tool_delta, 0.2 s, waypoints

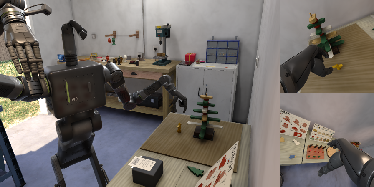R -310 136 616, 0 100 0, 60 0 -80, 96, tips 15 -12 123, 21 106 124, 4 106 125, -13 107 122, -28 104 102. L 236 585 1309, -6 97 -23, -97 0 25, 23, tips 15 -21 124, 15 -73 125, 6 -44 74, -10 -41 66, -21 -39 60. Base. Camera 739, -1 33 94, 100 4 0

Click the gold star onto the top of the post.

R500500500500500500500 L503501535496494518501t500499500i500500500m500500500r500500500l500500500 B500500500
